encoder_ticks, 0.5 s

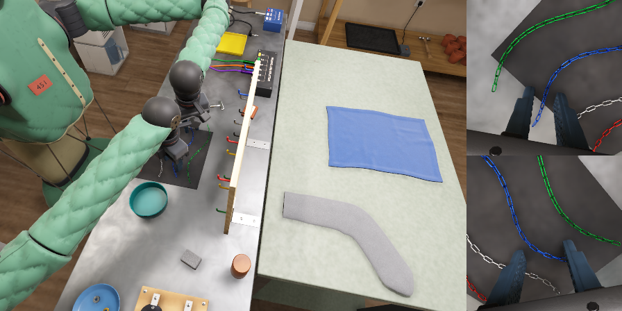R joints 90 46 -79 121 -85 99 -169, 646 -145 16, 1 0 -100, 90 -44 1, 44. L joints 94 31 -84 115 -84 96 -146, 648 -2 14, 0 1 -100, -77 -64 0, 24. Torso joints 446. Camera 894 -511 707, -10 54 -84, 96 28 7
3076,2575,1147,3421,1080,3177,124,44,3113,2398,1097,3352,1090,3145,391,24,446

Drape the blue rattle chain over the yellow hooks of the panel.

3076,2574,1147,3420,1081,3177,124,1,3114,2398,1097,3352,1092,3147,391,0,446
